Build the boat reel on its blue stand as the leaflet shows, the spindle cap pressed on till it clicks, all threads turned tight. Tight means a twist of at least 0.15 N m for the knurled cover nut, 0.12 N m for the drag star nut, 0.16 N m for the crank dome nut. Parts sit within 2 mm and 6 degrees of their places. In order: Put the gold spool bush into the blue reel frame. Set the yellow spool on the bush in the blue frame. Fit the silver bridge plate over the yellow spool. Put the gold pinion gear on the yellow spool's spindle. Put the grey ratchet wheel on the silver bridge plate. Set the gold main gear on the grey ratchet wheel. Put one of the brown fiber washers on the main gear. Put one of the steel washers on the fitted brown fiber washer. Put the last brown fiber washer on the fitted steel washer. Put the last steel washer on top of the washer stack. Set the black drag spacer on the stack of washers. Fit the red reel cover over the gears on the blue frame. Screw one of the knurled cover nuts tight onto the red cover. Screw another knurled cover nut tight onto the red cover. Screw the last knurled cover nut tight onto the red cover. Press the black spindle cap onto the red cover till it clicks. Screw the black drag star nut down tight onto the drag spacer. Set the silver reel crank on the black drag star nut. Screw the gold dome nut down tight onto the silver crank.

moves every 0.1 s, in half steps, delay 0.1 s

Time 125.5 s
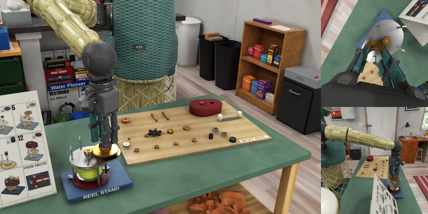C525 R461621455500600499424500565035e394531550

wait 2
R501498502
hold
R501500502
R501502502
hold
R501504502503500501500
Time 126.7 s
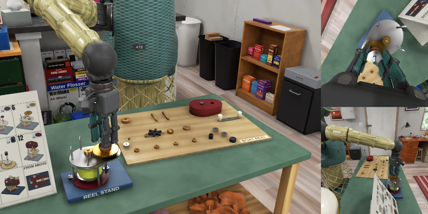C525 R461621455499600500424500565035e395531550

R501510502
R501512502
hold
R501504502500500500510
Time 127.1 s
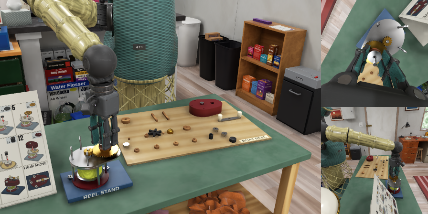C525 R461623455499600500424500565035e395532549

R501500502500500500508
hold
hold
hold
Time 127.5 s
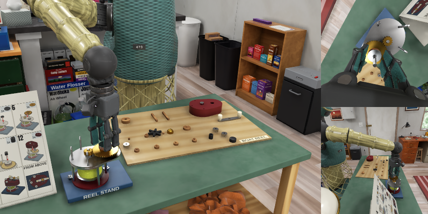C525 R461624455499600500424500565043e395532549

hold
R502488499
R502472499
R500444500
R504422503e498466514
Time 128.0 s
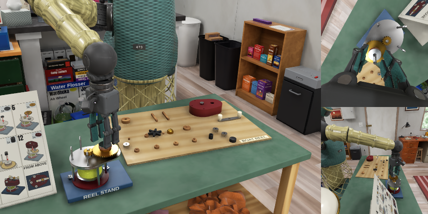C525 R461618455499600500424500565043e395529550

R519412513e503460516
R537418527500500500497e510456517
R563442543e520458515
R581470555e527466511
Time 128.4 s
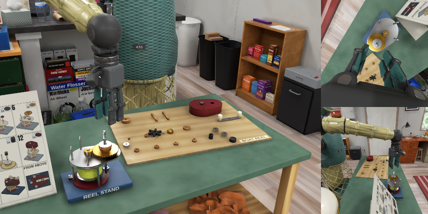C525 R469601460500600499424500565040e397520554

R588496560e532476507
R588508560500500500497e535482503
R586516561e538486500
R586520559e539490499
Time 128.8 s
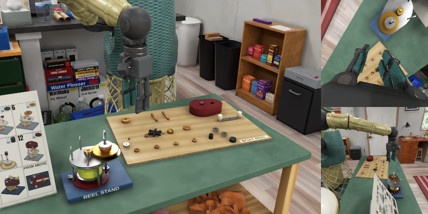C525 R486602471499600499424500565037e403516555

R586526559e543494497
R586530559502500499497e547496497
R586528559e550498498
R586530559e552500498
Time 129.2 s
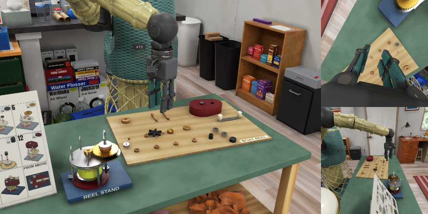C525 R504608483499600500424500565034e412514555

R586532559e555502498
R583534558500500500497e556504498
R582538556e559508499
R582542556e561512498
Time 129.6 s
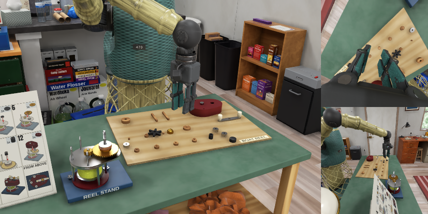C525 R523615496499600500424500566031e425515554

R579548555
R576552553501500497497
R572562550
R565568544e560532496
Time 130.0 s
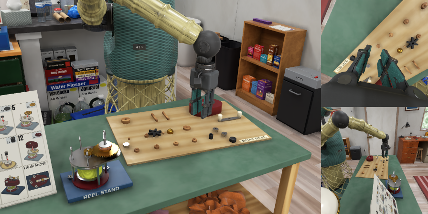C525 R542628509500600500424500566028e442519554

R552572535e549540492
R535572523e538540491
R518556514e525530492
R507536506e511518495
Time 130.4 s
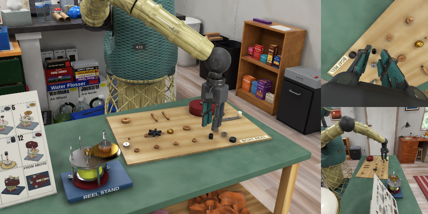C525 R550642514500600500425500566028e451527552

R501516502e504508498
Re500502500
hold
hold
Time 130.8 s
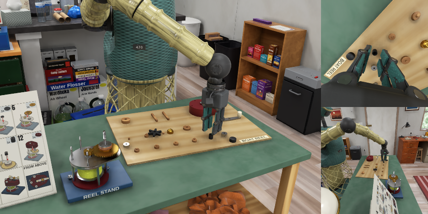C525 R550644514500600500424500566028e452528552

hold
hold
hold
R498500501
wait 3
R500508500500502500500
R500518500
R502528499
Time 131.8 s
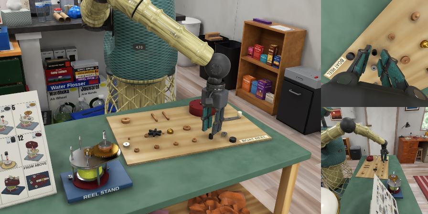C525 R550645514500600500425500566028e452529552

R502532499e506520493
R501526502e504518494
R498514501e501508497
Re502502499
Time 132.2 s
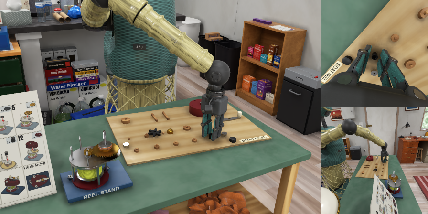C525 R550651514500600500425500566028e453532551

R500500500
R500502500500500500472
hold
hold
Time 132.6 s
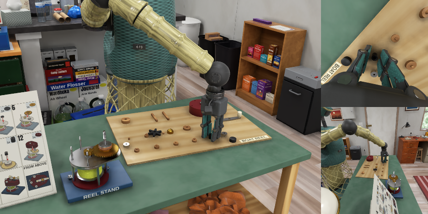C525 R550652514500600500425500566028e453532551

hold
hold
hold
R500486500
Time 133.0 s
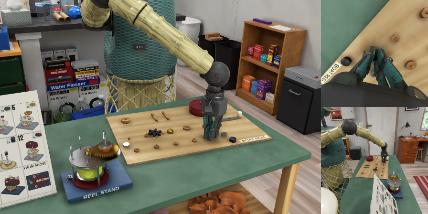C525 R550652514500600500425500566010e453532551

R500468500
R494442496e481470507
R484422490e469462508
R464414475e455456508
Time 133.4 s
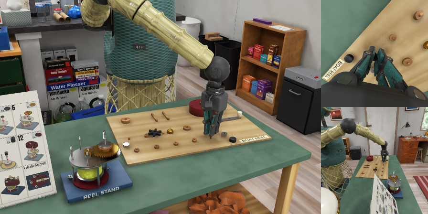C525 R550645514500600500425500566010e452528552

R447416463e443458507
R435424456e436466504
R428434450e433474503
R422442446e434480500
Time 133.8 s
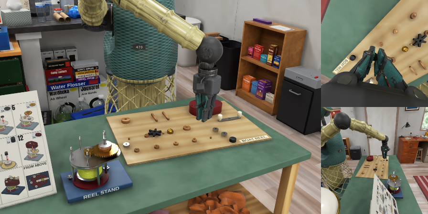C525 R539628507501600500425501566010e440519553

R419448445e435482502
R417452442499500503500e437488503
R417458442e439492502
R414460441e442494503
